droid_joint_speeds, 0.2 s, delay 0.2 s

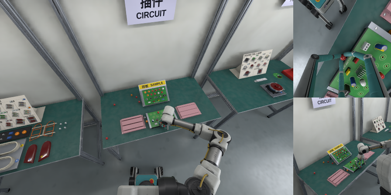R joints 66 45 -87 112 67 -83 52, 523 -173 780, 0 0 -100, 97 26 0, 13, tips 0 -10 196, 13 5 198, -14 4 197. Torso joints 365. Base. Camera 76 -8 1881, 58 1 -81, 0 -100 0

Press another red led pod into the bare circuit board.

[0.00, 0.00, 0.00, 0.00, 0.00, 0.00, 0.00, 1.00, 0.000, -0.010, 0.003, 0.010, 0.007, 0.005, -0.010, 0.005, 0.002, 0.000, 0.000, 0.000, 0.00]
